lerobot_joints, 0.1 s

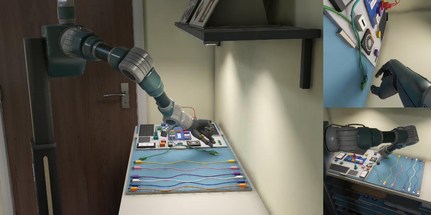R joints 69 65 -117 95 -27 -33 63, 564 -362 58, 53 -52 -66, 70 71 1, 14, tips 15 27 124, 15 67 125, 6 44 74, -10 40 66, -21 39 59. Torso joints 856. Camera -209 -1780 593, 35 91 -23, 93 -37 -3
{"j1.pos": 68.9, "j2.pos": 64.6, "j3.pos": -117.4, "j4.pos": 94.7, "j5.pos": -27.0, "j6.pos": -33.0, "j7.pos": 62.7, "grip.pos": 14, "thumb_x.pos": 15.0, "thumb_y.pos": 26.8, "thumb_z.pos": 124.4, "index_x.pos": 15.1, "index_y.pos": 67.0, "index_z.pos": 125.4, "middle_x.pos": 6.2, "middle_y.pos": 43.8, "middle_z.pos": 74.4, "ring_x.pos": -9.6, "ring_y.pos": 40.0, "ring_z.pos": 65.7, "little_x.pos": -20.9, "little_y.pos": 38.8, "little_z.pos": 59.4, "t1.pos": 856.4}

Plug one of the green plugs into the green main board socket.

{"j1.pos": 68.6, "j2.pos": 64.6, "j3.pos": -117.2, "j4.pos": 94.2, "j5.pos": -27.5, "j6.pos": -32.7, "j7.pos": 63.3, "grip.pos": 14, "thumb_x.pos": 15.1, "thumb_y.pos": 27.3, "thumb_z.pos": 124.7, "index_x.pos": 15.0, "index_y.pos": 66.9, "index_z.pos": 125.4, "middle_x.pos": 6.2, "middle_y.pos": 43.9, "middle_z.pos": 74.6, "ring_x.pos": -9.7, "ring_y.pos": 40.2, "ring_z.pos": 65.1, "little_x.pos": -20.7, "little_y.pos": 38.9, "little_z.pos": 58.8, "t1.pos": 856.4}
